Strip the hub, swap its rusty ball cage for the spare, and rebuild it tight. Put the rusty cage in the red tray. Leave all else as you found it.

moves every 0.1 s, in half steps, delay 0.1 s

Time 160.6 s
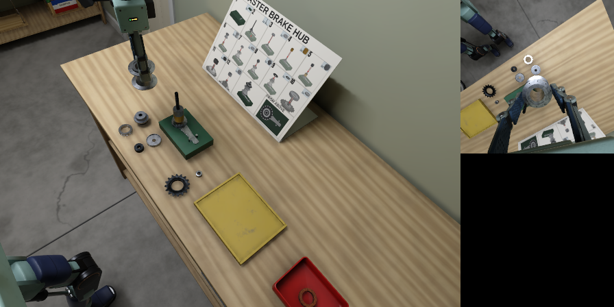C557 R458624393500600500465500594067e427529315

R580488467500514500500
R571494472500512500500
R551496481500508500500
R528498489500506498500
R511498495
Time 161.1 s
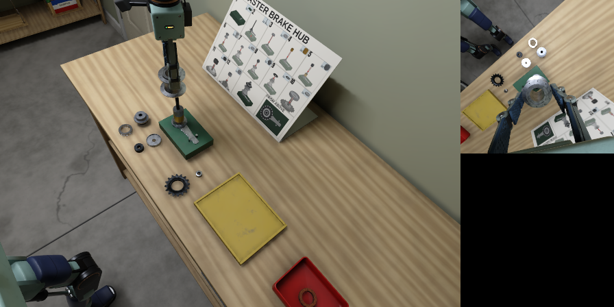C557 R476622386499600500475500597067e435530312

R501498498
hold
R500498500
R500502500
R500518500
R500540500
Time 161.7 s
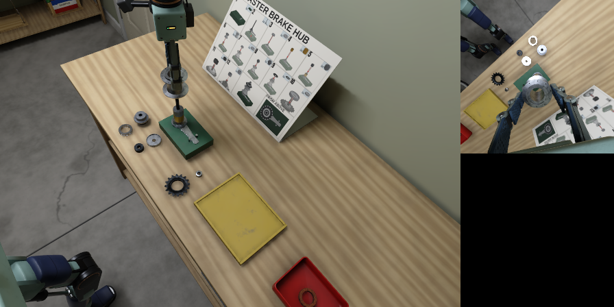C557 R477622386500600500476500597067e435530312

R502564500
R502578501
R500564502
R500540500500492500500
R500516498502454500500
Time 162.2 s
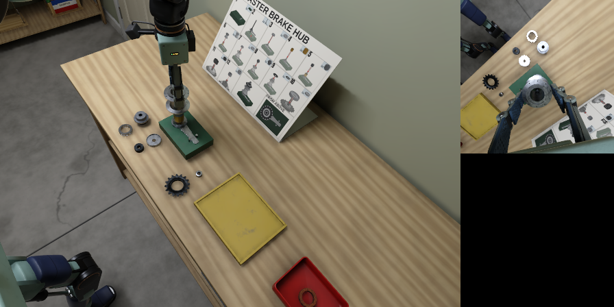C557 R477638386500600500476500597067e437535315

R500504500502414500500
R500498500500394500500e531506482
R500500500500400500500
R500516500500438502500
R500530500500486500500
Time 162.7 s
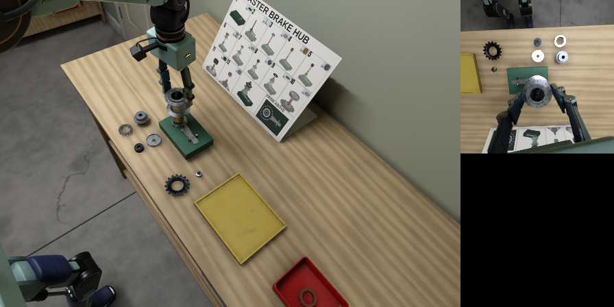C557 R477641386500600500417500555067e443536312

R498524500500544500500
R498508500500588500500
R500500498500606500500
R500502500500600500500
R500522500500562500500
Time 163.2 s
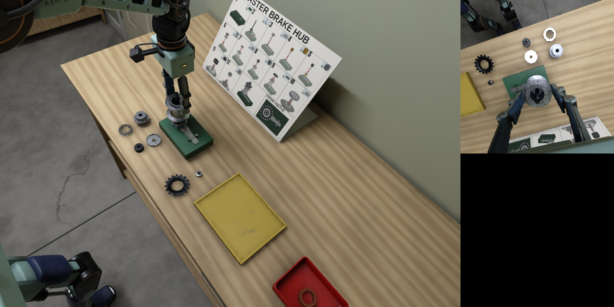C557 R477646386500600500450500586067e441537315

R500538500500512500500
R500530500500458500500
R500510500500412500500
R500500500502394500500
R500500500502398500500
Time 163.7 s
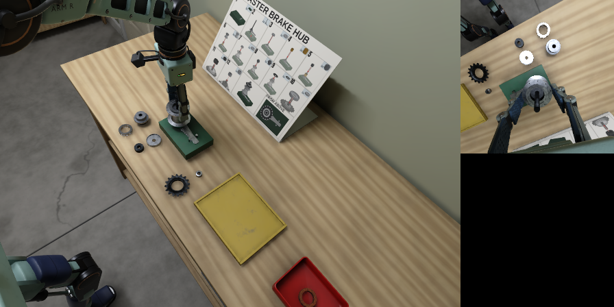C557 R477652386500600500444500583067e442540317

R500500500500438500500
R500502500
R500502500500498500500
hold
hold
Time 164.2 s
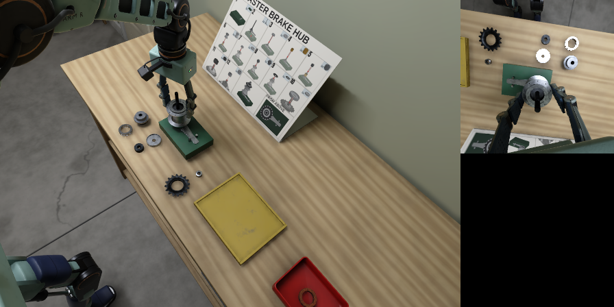C557 R477652386500600500412500547067e445541315

R500504500500500500513
hold
hold
hold
R500492500
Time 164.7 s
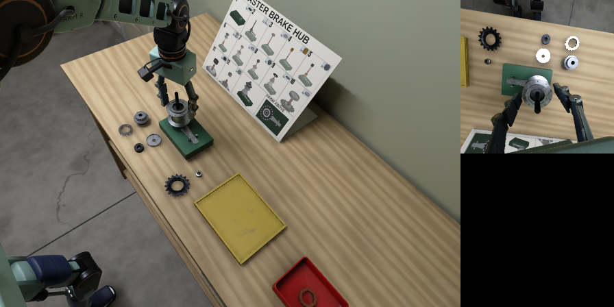C557 R477653386500600500412500547080e445541315

R500480500
R500460500
R500436500
R500426500
R500430498
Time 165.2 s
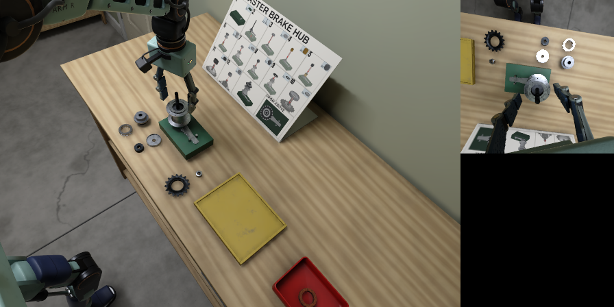C557 R477644386500600501412500547080e444537313

R485442498498504500477
R458456496498510500500
R426476494500514500500
R403494492500516500500
R396516489498518500500
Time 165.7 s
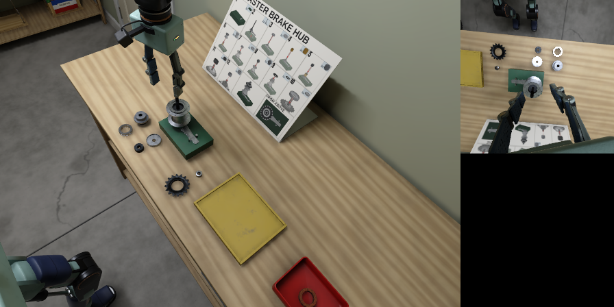C557 R468630385500600501415500553057e437529309

R397536491499520502500e464482497
R409554492500520502500e474492504
R422574493500520500500
R441590494498520500500
R458602496499520502500
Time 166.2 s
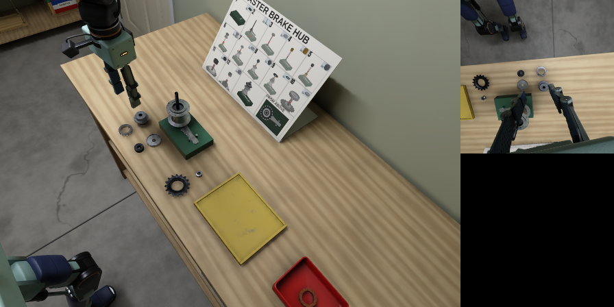C557 R442641383501600500426500567057e427525309

R475598498500518502500
R487592497502516500500
R494572500502512500500
R498544500
R502522500
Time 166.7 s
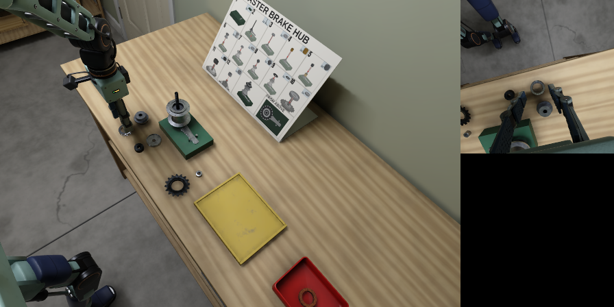C557 R435667382500600500438500578057e426534321

hold
hold
hold
hold
R500512502
R500522502
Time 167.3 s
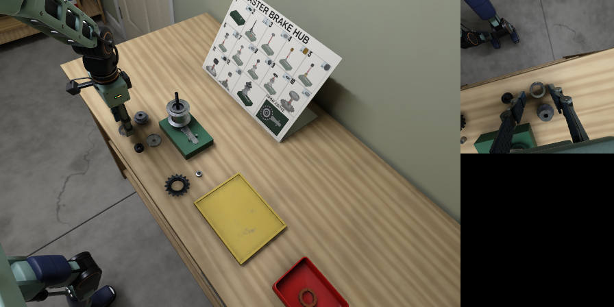C557 R436670382500600500438500579057e427535322

R500520500
R498510500
R498504500
hold
R500500500500500500460
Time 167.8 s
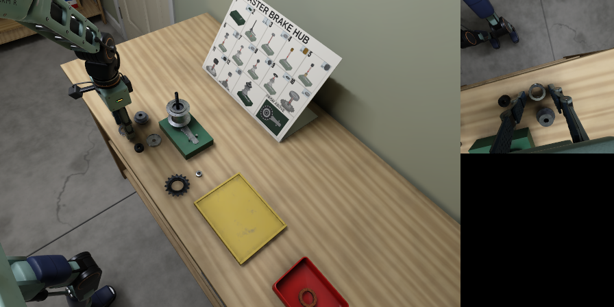C557 R436673382500600500438500579057e427538324

R500500500500500500460
R500500500500500500460
R500500500500500500460
R500500500500500500490
R500500500500500500490
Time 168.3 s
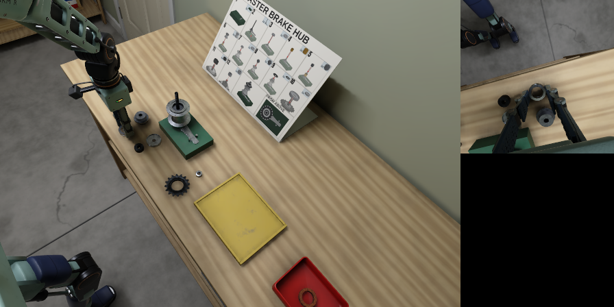C557 R436673382500600500438500579040e427538324

R500498500500500500490
R500488500
R500472500500502500500
R502446500500508500500
R508420498498514500500
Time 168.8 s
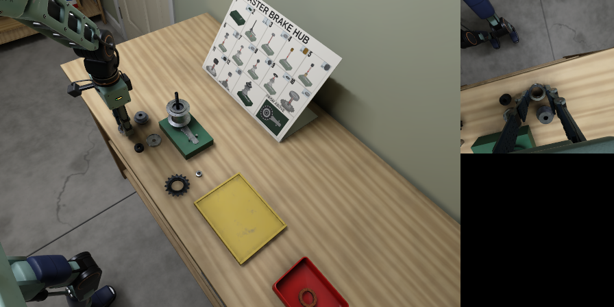C557 R436671382500600500439500579039e427536322

R516406500498516500500
R527404501500518500500
R540412504500518500500
R555418505498518500500
R567432506499518502500
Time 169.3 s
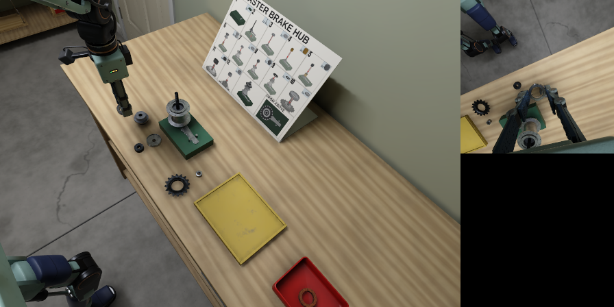C557 R442646383501600501451500587039e424526312

R581442509500518500500
R589458508500518500500
R593470508500518500500
R588482507500518500500
R578490507500516500500
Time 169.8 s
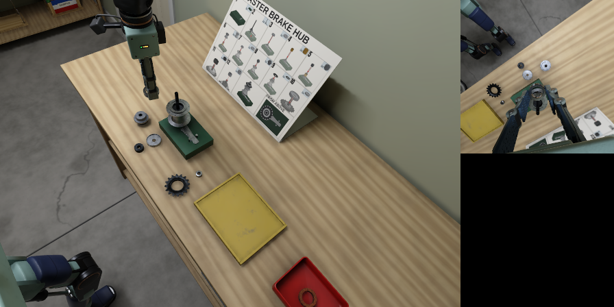C557 R464632385500600500467500594039e430527311

R555498507500510498500
R534500504500506498500
R515500500
R504500499
hold
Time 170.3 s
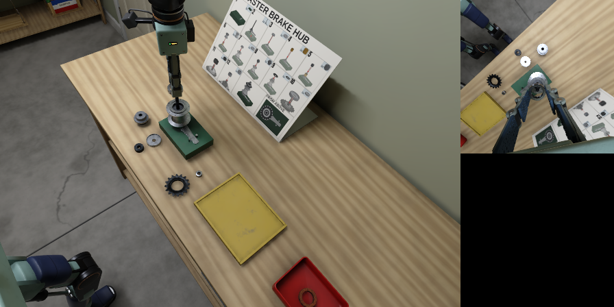C557 R477631386500600500476500597039e436533313

hold
R500516500
R500536500
R500558502e517518508
R502568501502500500500
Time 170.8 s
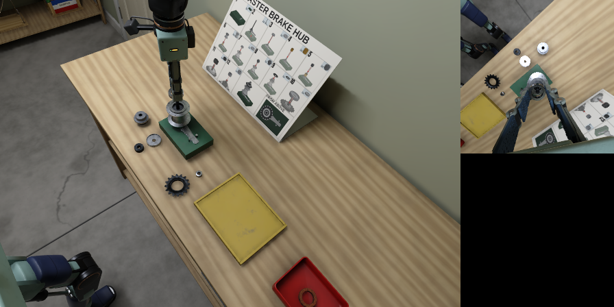C557 R477636386500600500476500597039e437534314

R502558501
R500536500502492500500
R500516500500454500500
R500504500500412500500
R500500502500396500500
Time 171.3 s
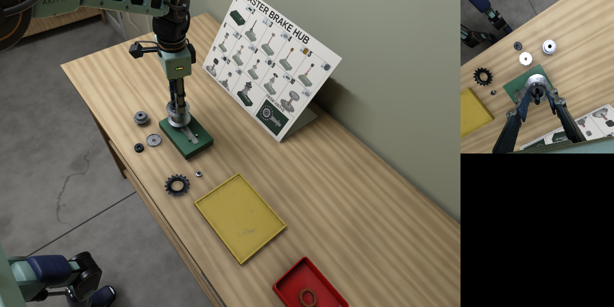C557 R477647386500600500453500588039e441538316

R500502500502398500500
R500502500500436500500
R500502500500478500500
R498502500
hold
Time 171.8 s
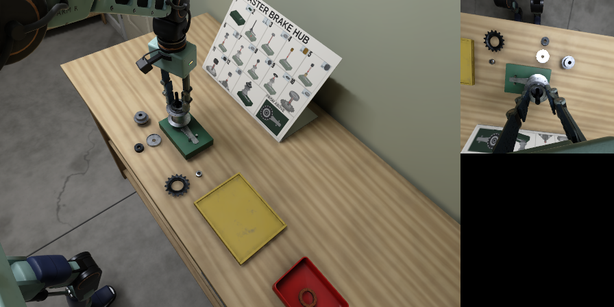C557 R477647386500600500412500547039e445539314

hold
hold
R500502500500500500513
hold
hold
hold
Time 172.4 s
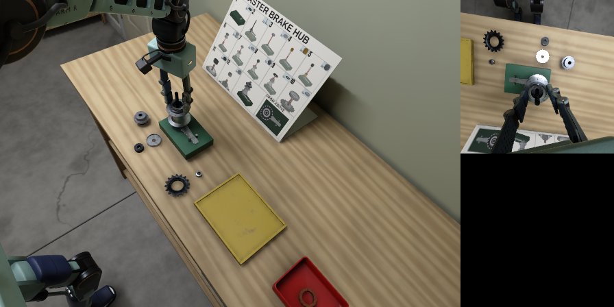C557 R477647386500600500412500547052e445539314

hold
hold
R500490500
R500472500
R500450500
R500430500
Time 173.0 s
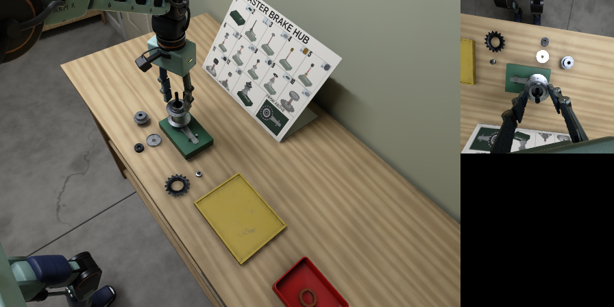C557 R477645386500600500412500547053e444538313

R484428504500504500496
R459448508500510500500
R431478513498516500500
R409504517498522500500
R405532518500524500500
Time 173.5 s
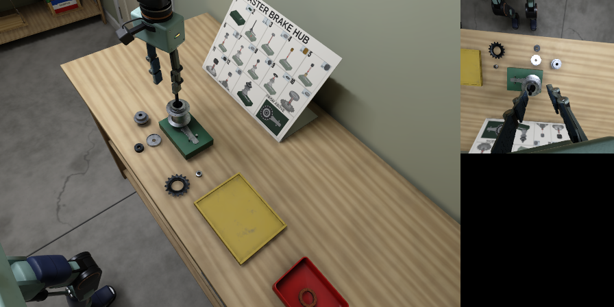C557 R469630388500600500415500553049e438531310

R416558517500524500500
R435580512500524502500
R453596510500524502500
R475596506500522500500
R486592503500520500500
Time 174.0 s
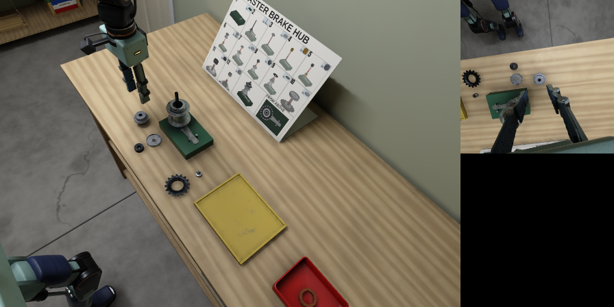C557 R448647392500600500430500571049e430533317

R496570501500514500500
R498542499
R500520500502502500500
hold
hold
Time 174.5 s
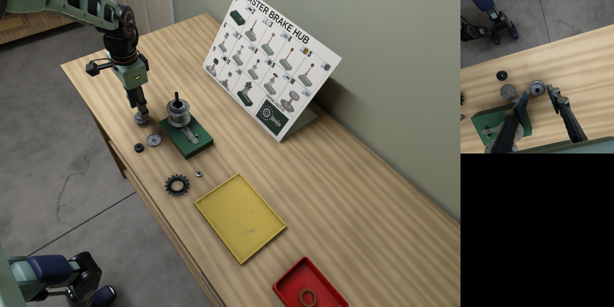C557 R446664392500600500438500579049e430540324

hold
hold
R500510500
R500518500
R500520500
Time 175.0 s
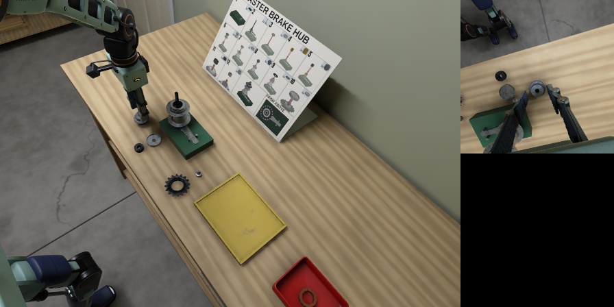C557 R446665392500600500438500579049e431540324

R500516500
R500512500
R500508502
hold
hold
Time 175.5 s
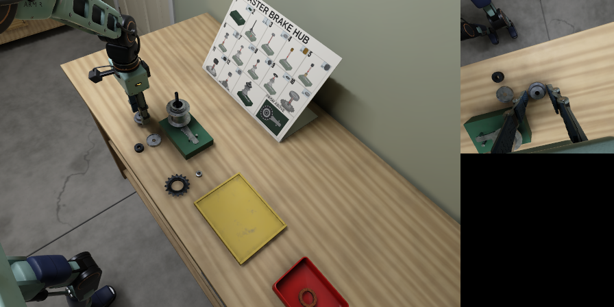C557 R447669392500600500438500579049e431542326

R500500498500500500460
R500500498500500500460
R500500500500500500460
R500500502500500500460
R500500500500500500467
hold
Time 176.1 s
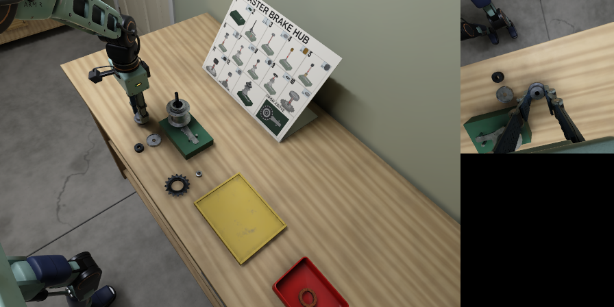C557 R446669392500600500438500579032e431542326

R500498500
R500488500
R500472500500502500500
R502442500500508500500e498474478
R506414499500516500500
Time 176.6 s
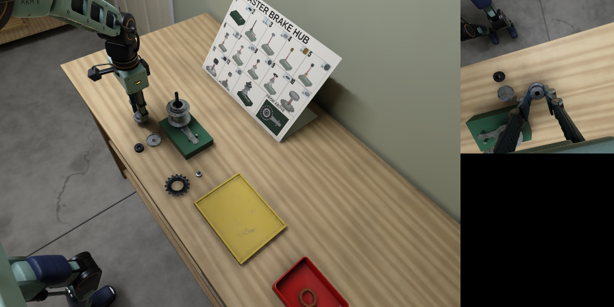C557 R447666392500600500439500579032e431541325

R516398496500520500500
R521398495499522502500
R535404493499522502500
R551412489500522500500
R566426485500522500500
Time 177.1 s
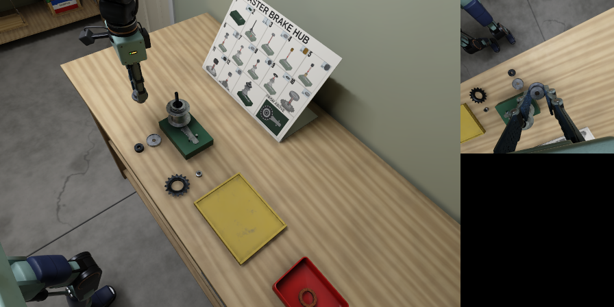C557 R452640391500600500454500589032e429531316

R579442484500520500500
R585460485500520500500
R579478484498518500500
R557490488500512498500
R535496493500508498500
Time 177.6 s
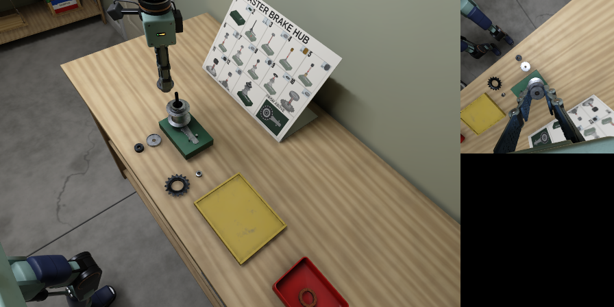C557 R472626387499600500472500596032e434530312

R514498497
R504500499
hold
hold
R500504500
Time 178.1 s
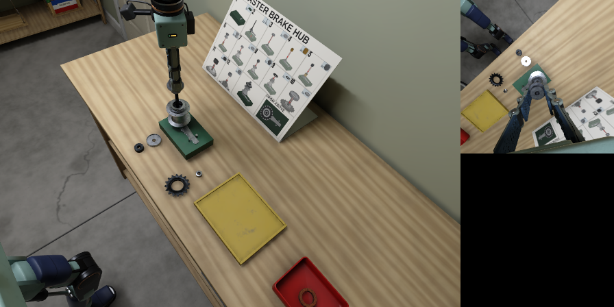C557 R477626386500600500476500597032e436531312

R502510501
R502516501
R500516500
R498510499
hold
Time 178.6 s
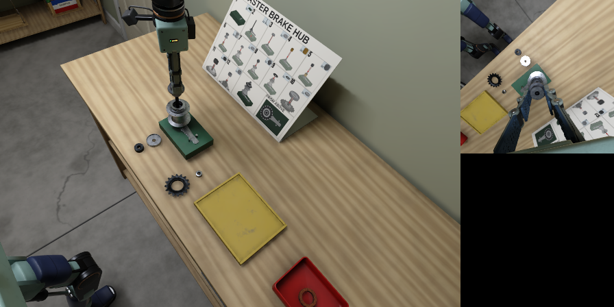C557 R477629386500600500476500597032e437532313

hold
hold
R500522500
R500544500
R500550500
R500540500500492500500
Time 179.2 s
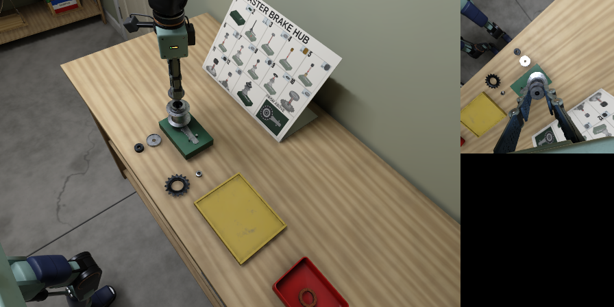C557 R477634386500600500476500597032e437534314

R500522500502454500500
R500508500502412500500
R502498500502394500500
R500500500500400500500
R500502500500438500500
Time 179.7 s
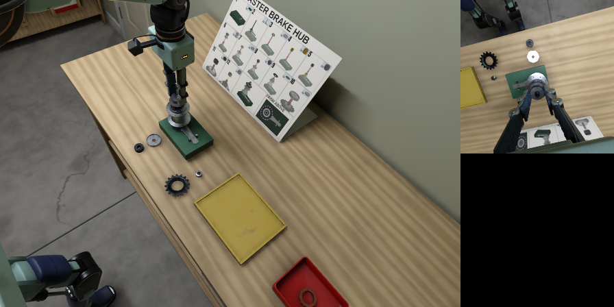C557 R477640386500600500428500570032e441536313

R500502500500478500500
R500502500
hold
hold
hold
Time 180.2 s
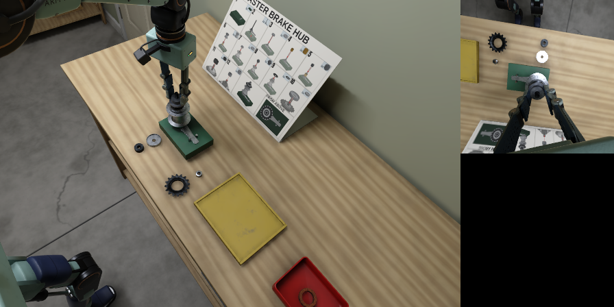C557 R477641386500600500412500547032e443537312

R500510500
R500520500500500500513
R500516500
R500504500
hold
R500498500
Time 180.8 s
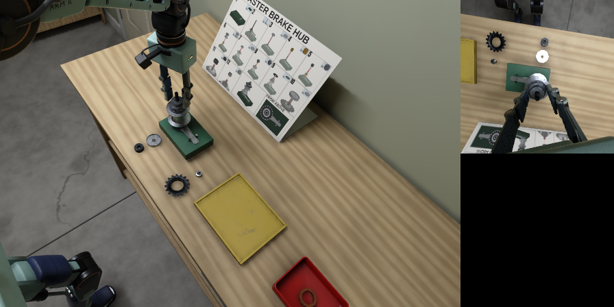C557 R477644386500600500412500547045e444538313

R500486500
R500470500
R500454498
R500444494500502500540
R501450473500506500500
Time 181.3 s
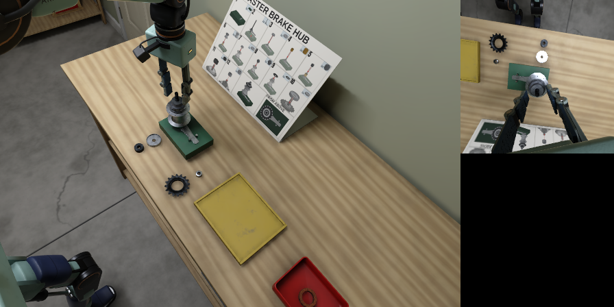C557 R477638386500600500412500547045e443535312

R501464448500510500500
R502484419498512500500
R506498402498516500500e488454435
R505512396500516500500
R503522398500516500500
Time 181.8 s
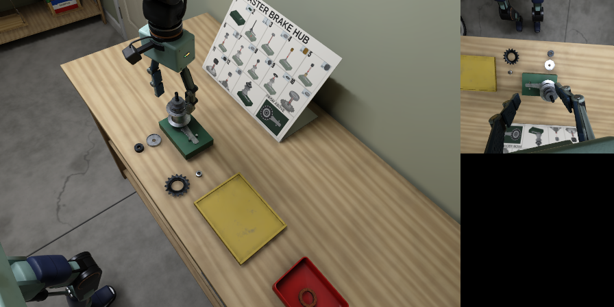C557 R478630370500600500417500556085e439524299

R503536404499516502500
R504552410499516502500
R505570420498518500500
R504582435498518500500
R503592456498516500500
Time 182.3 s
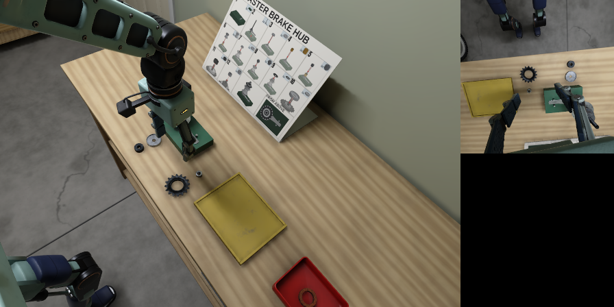C557 R479642344500600501427500568085e437518288

R502598468500516500500
R499590482500516500500
R500578492500512498500
R500556498500506498500
R500532500
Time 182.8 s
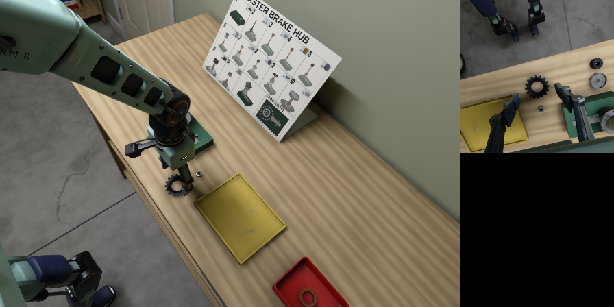C557 R480667336500600500437500578085e446527295

R500512500
hold
hold
hold
R500510500
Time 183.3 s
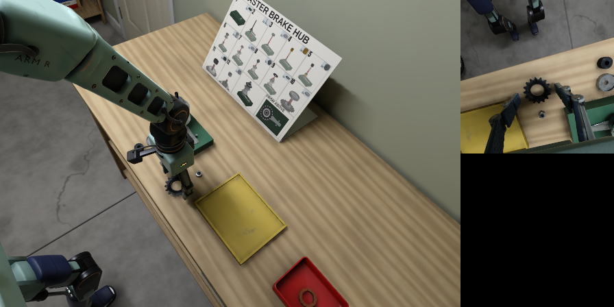C557 R480671336500600500438500579085e448529297

R500518500
R500516500
R500508500
R500504500
R500502500
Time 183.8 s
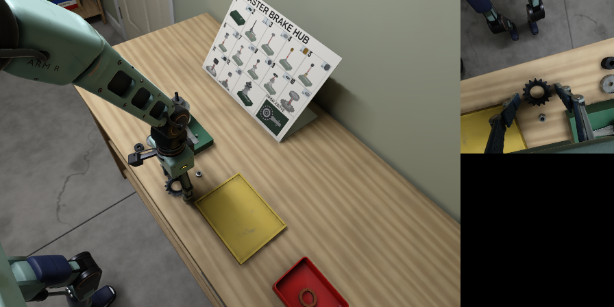C557 R480674336500600500438500578085e449531298

hold
R500500500500500500460
R500500500500500500460
R500500500500500500460
R500500500500500500460
R500500500500500500460
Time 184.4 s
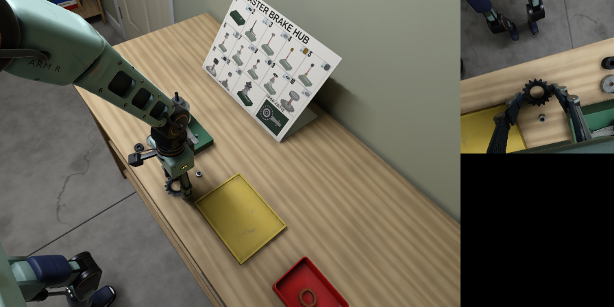C557 R480674336500600500438500578068e449531298

R500500500500500500490
R500498500500500500490
R500488500500500500490
R500472500500502500500
R499442502500508500500
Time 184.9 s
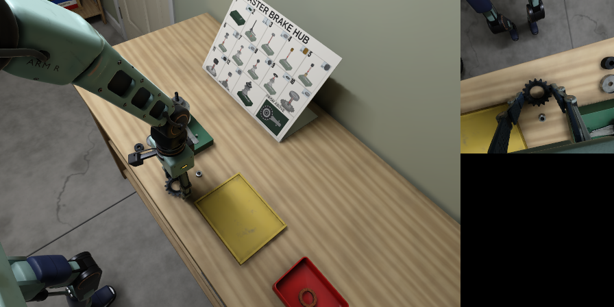C557 R480673336500600500438500578067e449530298

R499412511500514500500
R498400523499516502500
R497400538499518502500
R498410556500518500500
R498418573500518500500
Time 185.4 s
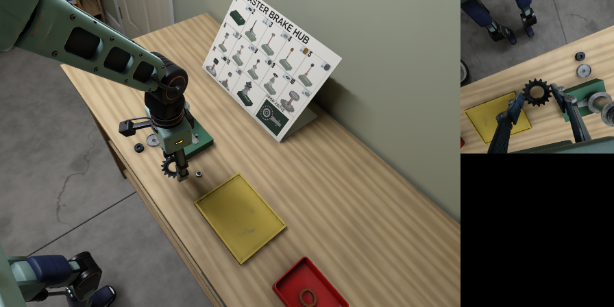C557 R479651341500600500448500586067e438520292

R497436585500518500500
R497448596500518500500
R495464602500518500500
R496474606500518500500
R497484602502516500500
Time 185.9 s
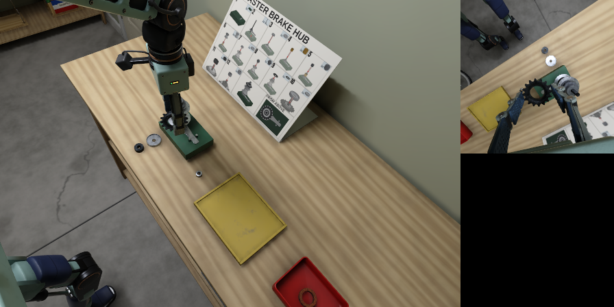C557 R478634365500600499464501593067e435523300

R496490592502514500500
R496496565502510500500
R498498540502506500500
R500498516502504500500
hold
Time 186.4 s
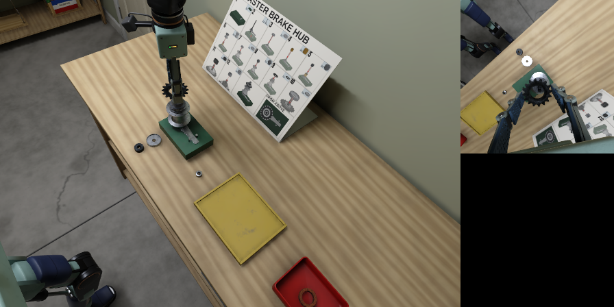C557 R477632386500600499475501597067e436532313

hold
R502500500
R502504500
R500522500
R500540502
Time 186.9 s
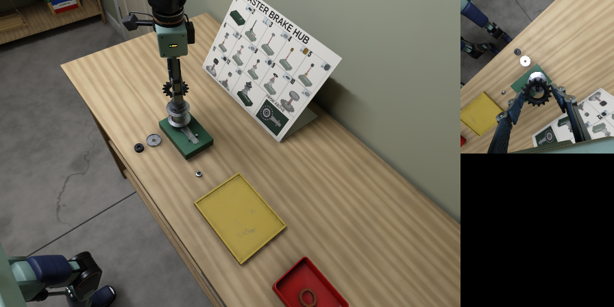C557 R477632386500600500476500597067e436533314

R500546502
R502540500502492500500
R500522500502454500500e521508493
R500506500502412500500
R500500500500394500500
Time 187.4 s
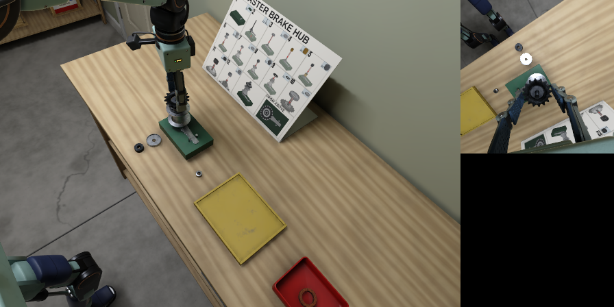C557 R477642386500600500453500588067e439536315

R500502500500400500500
R500502500500438500500
R500504500
hold
R498500500500500500500
